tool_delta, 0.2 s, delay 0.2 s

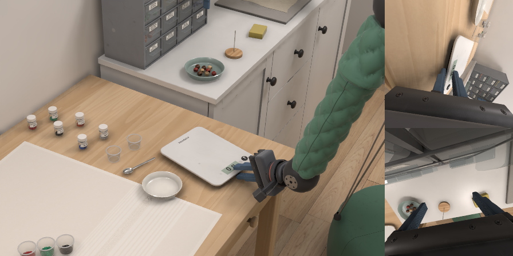R 102 897 1987, 0 100 0, 52 0 85, 110. L 155 1084 1310, -63 48 61, -35 -88 33, 17. Camera 1856, 2 58 81, 100 -3 0

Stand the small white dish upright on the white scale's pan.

R500501500 L511510469505508493500
